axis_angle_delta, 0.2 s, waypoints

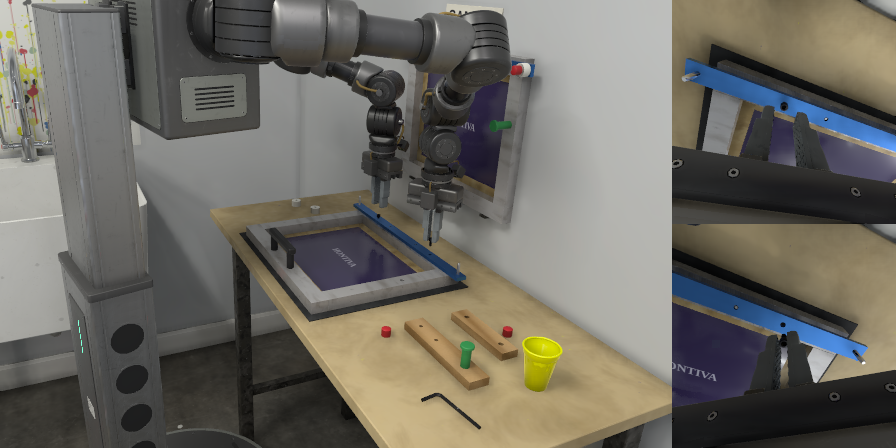R 525 -234 81, 1 0 -100, 40 -91 0, 9. L 576 4 80, 0 0 -100, -5 -100 0, 22. Base. Camera -388 -1095 602, 56 74 -37, 81 -59 3

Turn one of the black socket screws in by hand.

right position: 0.1 0.1 -0.4; rotation: 0.39 -0.07 -0.92 0.1; gripper: 0.0
left position: 0.0 0.0 -0.5
base: 0.0 0.0 0.0
